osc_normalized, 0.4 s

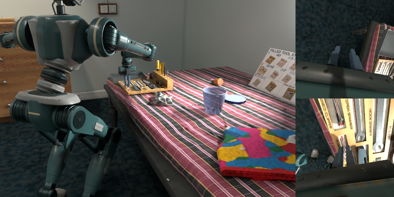R 515 -107 45, 0 1 -100, 64 -77 -1, 9. L 459 314 182, 34 0 -94, 60 -77 22, 28. Base. Camera -1064 -846 575, 88 33 -34, 35 -94 0

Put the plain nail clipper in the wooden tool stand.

[-0.001, 0.001, -0.014, 0.000, 0.000, 0.000, 1.00, 0.000, 0.000, 0.000, 0.000, 0.000, 0.000, 0.48, 0.000, 0.000, 0.000]
